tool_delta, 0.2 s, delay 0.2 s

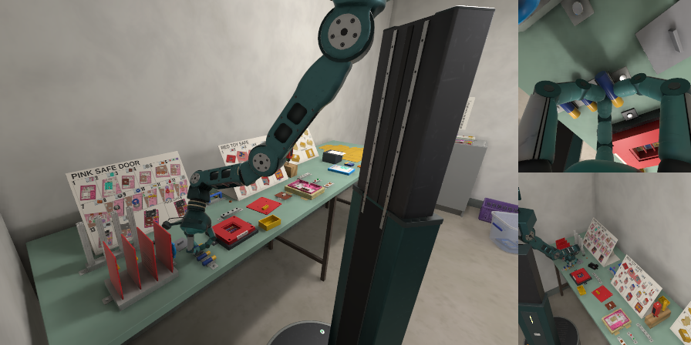R -206 543 673, 0 100 0, 20 0 98, 9, tips 0 -8 136, 18 11 136, -8 4 136. Base. Camera 559, 0 35 94, 100 -1 0

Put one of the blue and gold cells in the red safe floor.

R481541468496498500491t500504497i492496496m506496496 B500500500
